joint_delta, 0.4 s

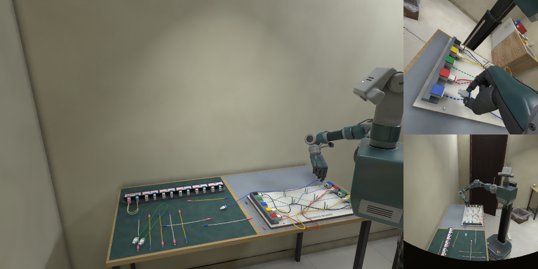R joints 63 93 -85 86 119 -95 -137, 280 -491 80, -1 1 -100, -59 81 2, 2, tips 16 35 124, 18 59 126, 7 45 62, -10 43 56, -22 42 50. Torso joints 695. Base. Camera 89 929 745, 55 -78 -29, -82 -57 -2

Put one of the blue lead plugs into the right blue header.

R461469472452502534455498t503517494i502480492m500500500r500500500l500500500 B500500500
